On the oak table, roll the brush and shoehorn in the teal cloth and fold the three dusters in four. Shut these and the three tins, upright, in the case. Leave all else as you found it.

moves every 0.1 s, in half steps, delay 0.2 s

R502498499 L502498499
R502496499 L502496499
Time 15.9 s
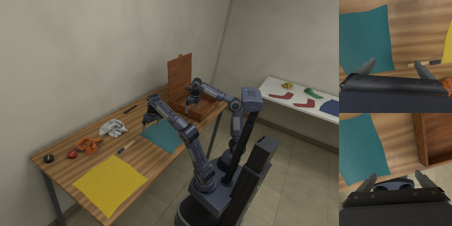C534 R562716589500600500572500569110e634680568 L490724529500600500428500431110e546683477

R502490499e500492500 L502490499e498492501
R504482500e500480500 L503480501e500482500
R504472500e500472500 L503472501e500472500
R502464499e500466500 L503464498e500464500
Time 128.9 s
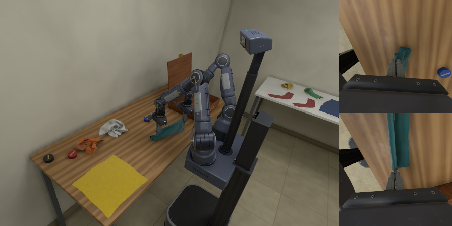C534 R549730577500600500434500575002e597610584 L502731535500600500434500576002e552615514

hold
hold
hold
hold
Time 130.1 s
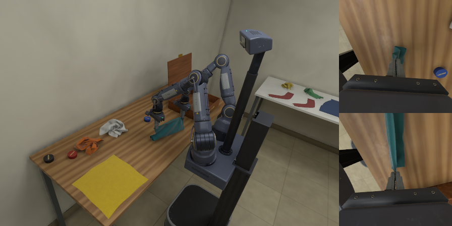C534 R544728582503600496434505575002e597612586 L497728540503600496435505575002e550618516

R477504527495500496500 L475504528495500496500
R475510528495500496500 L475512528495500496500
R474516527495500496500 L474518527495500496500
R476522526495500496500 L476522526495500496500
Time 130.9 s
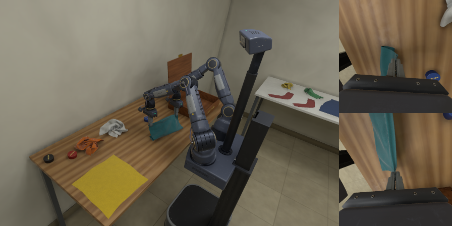C534 R534733594510599488435515575002e587621595 L486733553510599488435515574002e540632527

R483534519498500497500 L482532517496500498500e477546520
R486536515496500498500 L486536515496500498500e480548521
R487536514496500498500 L487538514496500498500e480548517
R490538510496500498500 L490540510498500497500e477546511
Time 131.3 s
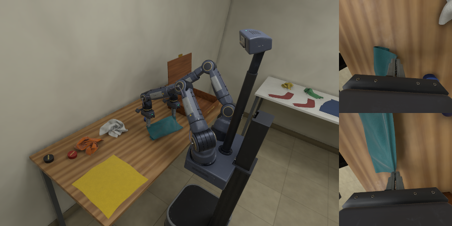C534 R530740599512598486436519574002e581628598 L482739557512598485435519574002e534641531

R491538508498500497500 L491538508498500497500
R494536506498500497500 L494534506
R496532505 L495532503496500498500
R499524503497500499500 L498526501
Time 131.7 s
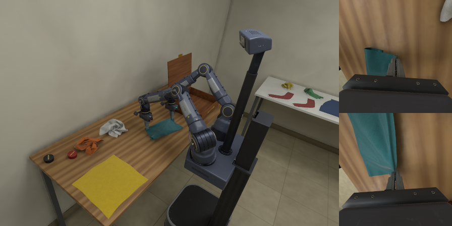C534 R527748601515598483436522573002e576636602 L480748560515597483436523573002e530650534

R500518500 L500518500
L500508500
R501502497
hold
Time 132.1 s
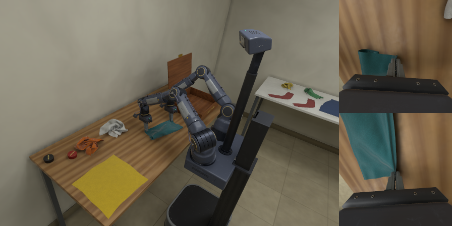C534 R527753602516597482436524573002e573641603 L480753561516597481436524573002e528655535

hold
R500498500499500498500 L500498500
R498498504 L498500501
R494500506 L495500503
R494500506 L494500506
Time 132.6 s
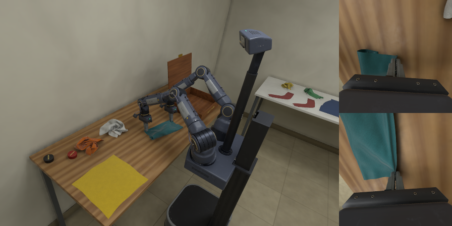C534 R527754602516597481436525573002e573641603 L479753561516597481436524573002e527656535

R494500506 L494500506
R492500507 L494500506
R494500506 L494500506
R496500505 L494500506
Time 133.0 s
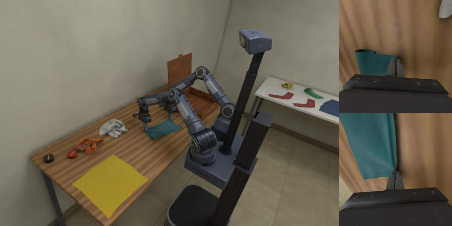C534 R525754604516597481436525573002e572643604 L478754563516597481436524573002e526658535

R496498505 L495500503
R498498504 L497498502
hold
hold
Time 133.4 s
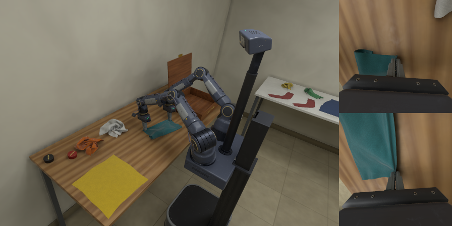C534 R524754606516597481436525573002e571644604 L476754564516597481436524573002e525660535

hold
R500498500 L500500500
R497498502 L497500502502500499500
R495500503503500501500 L494500506
R493500504504500502500 L492498507503500501500
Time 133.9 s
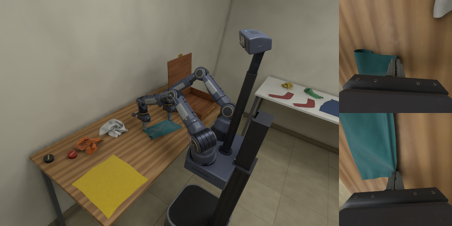C534 R524754606516597481436525573002e571644604 L476754564516597482436524573002e524660535

R496498505 L493498508
R496498505501500502500 L493498508504500502500
R496498505503500501500 L492500507
R495498503504500502500 L492498507
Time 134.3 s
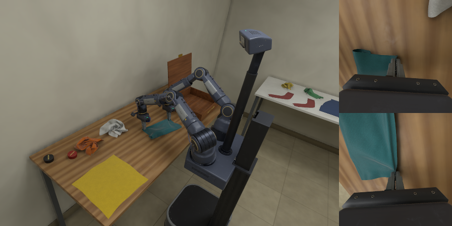C534 R522754607515597483436523573002e571645604 L475754566516597483436523573002e523662535

R497498502 L496498505501500502500
R498498501 L498498501
L500498500
hold
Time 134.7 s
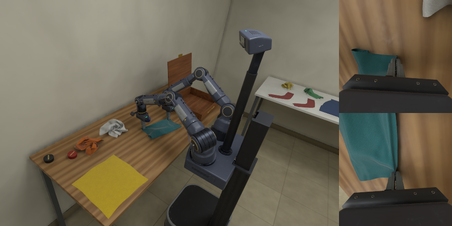C534 R521754608514598485436521574002e571645604 L473754568514598484436521574002e522663535

hold
hold
hold
hold
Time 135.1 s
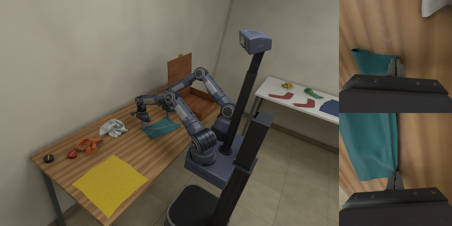C534 R521754608514598485436521574002e570645604 L473754568514598484436521574002e522663535

hold
hold
hold
hold
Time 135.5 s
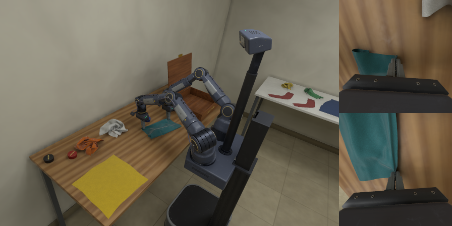C534 R521754608514598485436521574002e570645604 L473754568514598484436521574002e522663535

hold
hold
hold
hold
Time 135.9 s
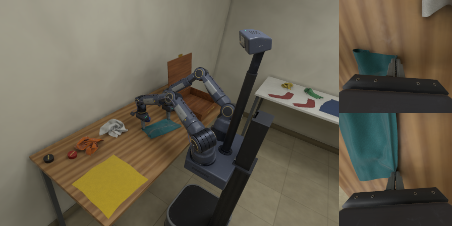C534 R521754608514598485436521574002e570645604 L473754568514598484436521574002e522663535

hold
hold
hold
hold
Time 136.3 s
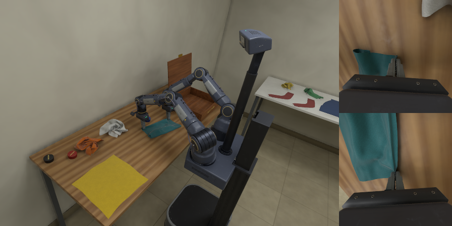C534 R521754608514598485436521574002e570645604 L473754568514598484436521574002e522663535

hold
hold
hold
hold
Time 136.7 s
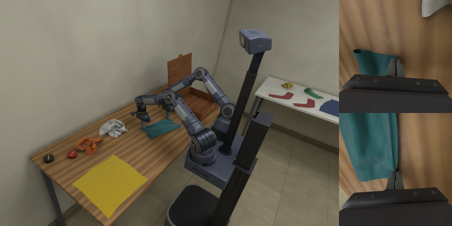C534 R521754608514598485436521574002e570645604 L473754568514598484436521574002e522663535

R501498497500500500520 L501498497500500500520
hold
hold
R502500499
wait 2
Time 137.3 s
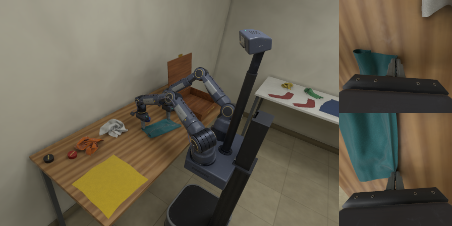C534 R521754608514598484436521574013e570645604 L473754568514598484436521574016e522663535

hold
hold
R501486497501500502504 L501488497503498501504
R501472497504500502500 L502474496504498502500
R502460496506502506500 L505462497506500506500
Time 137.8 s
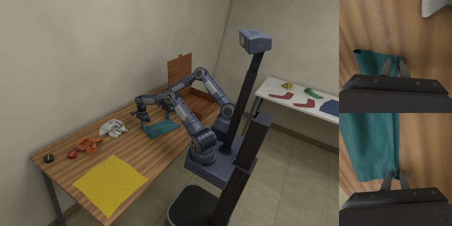C534 R521754608514598484436521574022e570645604 L473754568514598484436521574022e522663535

R504456495507502508540 L504458495507500508540e522458499
R508460491506500506540 L510460490507500508540e528456500
R512466484505500504534 L516464484506500506534
R519468477507500505500 L522466474506500506500
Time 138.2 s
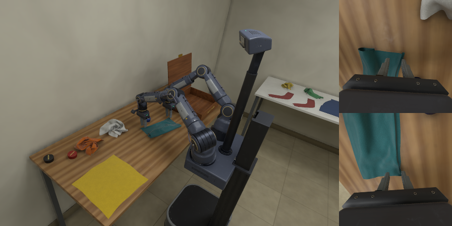C534 R521746608510599488435515575047e575636601 L473746568510599489434515574047e527653534

R525472472507500505500 L527472466505500504500
R529476467506500506500 L532478463506500506500
R529484467505500504500 L533484462506500506500
R529492467505500504500 L533490465505500504500
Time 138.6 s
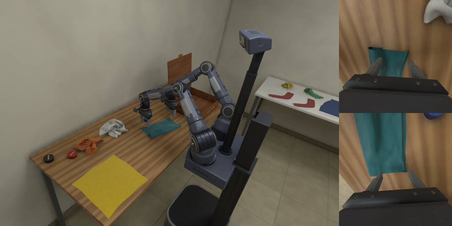C534 R525741604507599493435510575074e579630598 L477741563507599492434510574074e532644532

R529498467505500504500 L531498466504500502500e526470489
R531500466505500504500 L529502467505500504500
R534504467505500504500 L530504469505500504500
R529506467504500502500 L530504471504500502500
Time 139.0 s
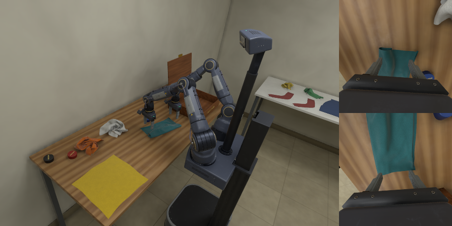C534 R531739597503600496435505576074e583623595 L484739556504600496434505575074e538634528

R529508470504500502500 L526508473504500502500
R523506475 L520508479
R518506483501498502500 L514506485501500502500
L508502491
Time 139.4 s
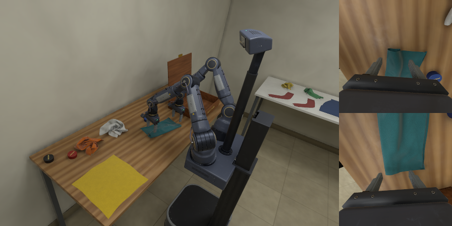C534 R538740590500600499435501576074e585619590 L490741549501600500434501575074e542628525

L504500495
hold
hold
R503506498500500500496 L501506497500500500496
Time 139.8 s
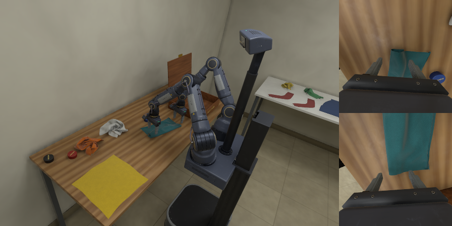C534 R539741588500600500434500575074e585619590 L492741548500600500434500575074e542627524

R503512498 L501512497
R502520499 L502520499
R502524499 L502524499
R502526499 L500526500e492520514
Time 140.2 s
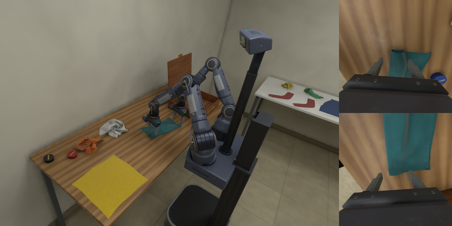C534 R539744588500600500434500575070e583620590 L492744548500600500434500575070e541629525

R503526498503500501500 L502526499
R503528498 L501526497
R502526499 L501524497
R502524499 L502524499500502500500
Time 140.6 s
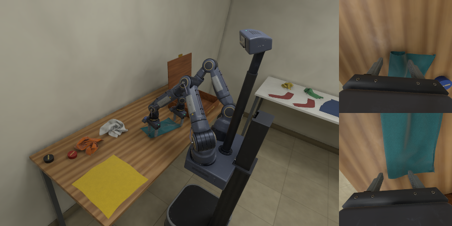C534 R540750589500600501434500575070e579623590 L492750548500600500434500575070e540632528

R502520499 L502522499
R502516499 L501516497
R502510499 L501510497
R502506499 L502504499
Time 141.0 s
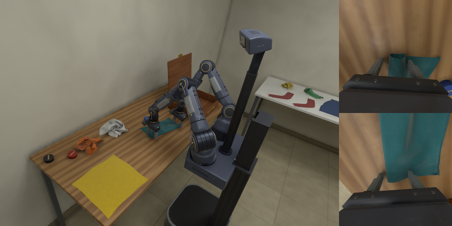C534 R540755589500600501434499575070e575626591 L492755548500600500434500575070e537635529

hold
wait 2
L502500499
R501500497 L501502497
R501502497 L501504497
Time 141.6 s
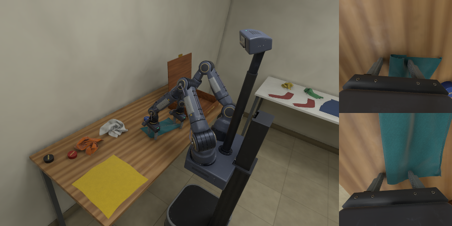C534 R540755589500600501434499575070e575627591 L492755548500600500434500575070e537636529

R502504499 L501504497
R502504499500500500494 L502504499500500500494
R502504499
hold
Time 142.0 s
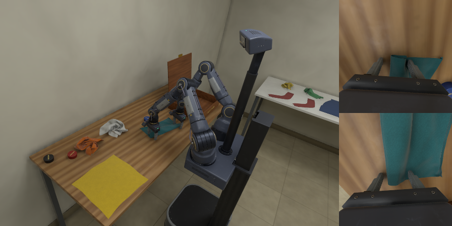C534 R540756589500600501434499575070e574627591 L492756548500600500434500575070e537636529

hold
hold
hold
R503502498499500498494 L502502496500500500494
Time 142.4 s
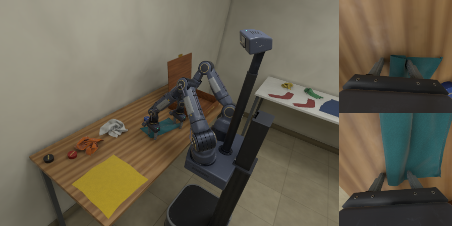C534 R540756589499600501434499575064e574627591 L491756548500600501434499575064e537636529

hold
L502502496497500499500
R502504496
R502504496499500498494 L502504496499500498494
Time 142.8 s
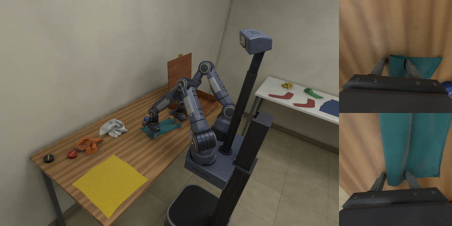C534 R540756589500600501434499575058e574627591 L491756548499600501434499575058e537636529

hold
hold
hold
R503502498497500499494 L502502496497500499494
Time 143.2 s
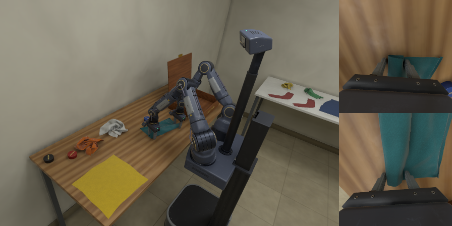C534 R539756589500600501434499575052e574627590 L491756548500600501435499576052e537636529

hold
hold
R505504497 L502504496
R503504498500502500494 L502504496499500498494
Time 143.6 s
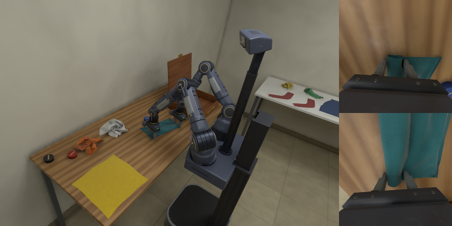C534 R539756589499600500434499575046e574627591 L491756548499600500435499576047e537636529

hold
R502504496499500498500
hold
R505502497499500498494 L504502495499498498494
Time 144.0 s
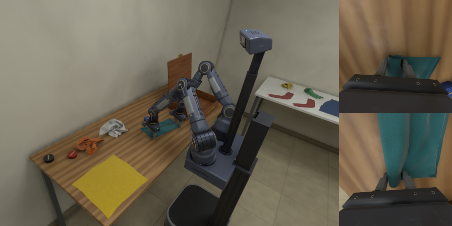C534 R539756589499600501434499576041e574627591 L491756548500600501435499576041e537636529

hold
R503504498 L502504496
hold
R502504496499500498494 L502504496498500501494
hold
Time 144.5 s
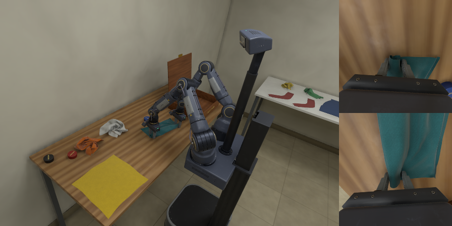C534 R539756589499600501434499575035e574627591 L491756548500600501434499575035e537636529

hold
hold
R503502498500500500494 L502502496499500498494
hold
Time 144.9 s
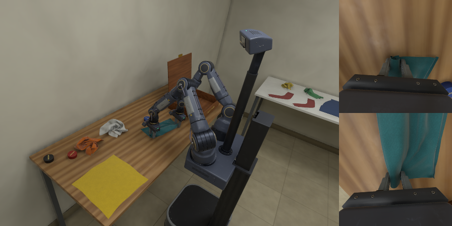C534 R539756589500600501434499575029e574627591 L491756548499600501434499575029e537636529

R503504498
L501504495
R503504498499500498494 L501504495499502498494
hold
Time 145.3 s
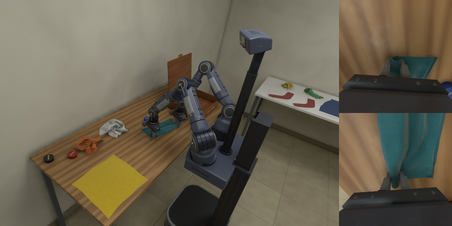C534 R539756589499600501434499575023e574627591 L491756548500600501434499575024e537636529

hold
hold
R504502495500500500494 L502502496498498501494
hold
R503504498 L502504496500500500497
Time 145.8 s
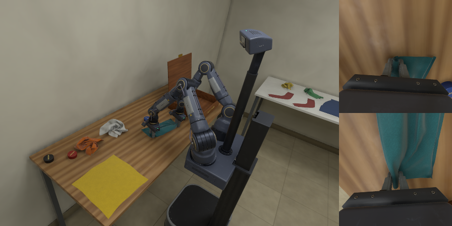C534 R539756589500600501434499575012e574627590 L491756548500600501434499576012e537636529

R503504498499500498500
R503504498499500498496 L502504496499500498497
hold
L502504496498500501504
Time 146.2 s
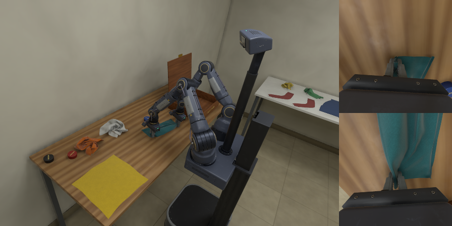C534 R539756589500600501434499575007e574627591 L491756548500600501434499575005e537636529

R503502498
R503502498500500500497 L502504496500500500497
R503504498 L501502497499500498497
hold
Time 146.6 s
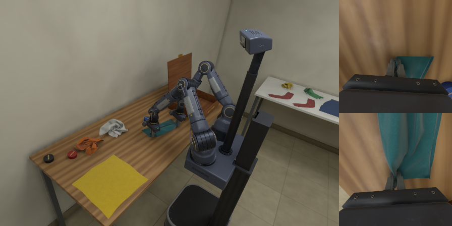C534 R540756589500600501434499575004e574627591 L492756548499600500434499575007e537636529

L501504497
hold
hold
L501502497500500500497
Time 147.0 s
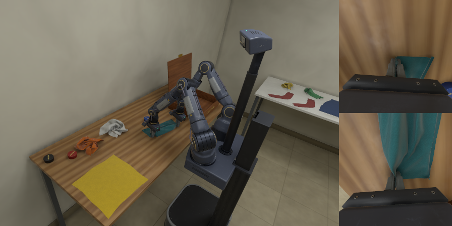C534 R540756589499600501434499575004e574627591 L492756548500600500434500575004e537636529

hold
R503502498 L501504497
hold
hold
hold
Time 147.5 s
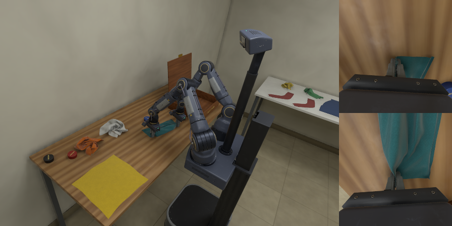C534 R540756589499600501434499575004e574627591 L492756548500600500434500575003e537636529

hold
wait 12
R502498499 L501498497
R502494499499500498500 L502494496
R503486498 L502488496
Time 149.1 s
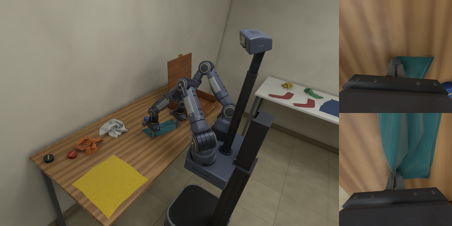C534 R540756589499600501434499575004e574627591 L492756548500600500434500575003e537636529

R503480498 L504482495
R503478498 L504478495
R502480499 L504478495
R502480499 L502478496500498500500
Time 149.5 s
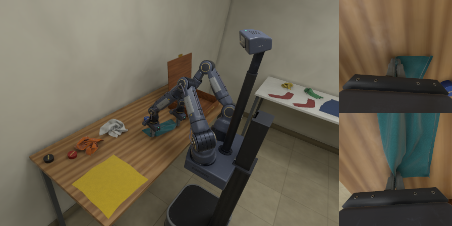C534 R540754589500600500434500575004e576625591 L492754548500600500434500575003e538634528

R502478496 L502480496
R501478497 L502478496
R502480499499498498500 L504478495
R502482499 L504480495
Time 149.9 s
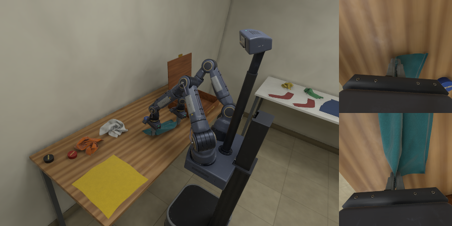C534 R540749589500600500434500575004e580622590 L493749547500600500434500575003e540630526

R502482499 L504484495
R501486497 L502488496
R501490497 L502490499
R502494499 L502494499
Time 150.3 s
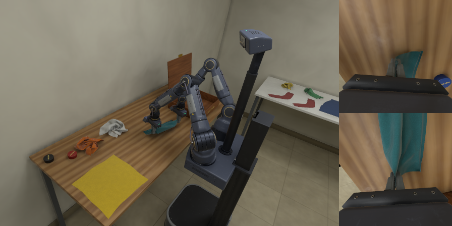C534 R540745589501600500434501575004e582621590 L493746547500600500434500575003e541628525

hold
hold
hold
R501492497500498500500 L504494495501498502500
